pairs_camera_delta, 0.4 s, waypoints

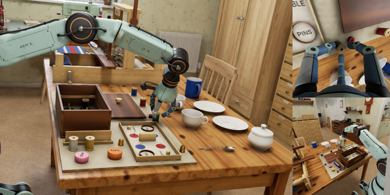R 44 61 1336, -27 75 60, 43 -47 78, 36, tips 0 -26 147, 22 13 147, -23 13 147. Base. Camera 524, 12 -94 -31

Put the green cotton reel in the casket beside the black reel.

position x=+0 y=+2 z=+1 grip=-25 thumb thumb_x=+0 thumb_y=+13 thumb_z=-4 index index_x=-14 index_y=-9 index_z=-6 middle middle_x=+13 middle_y=-8 middle_z=-5 | base forward=+0 left=+0 turn_left=+0.0
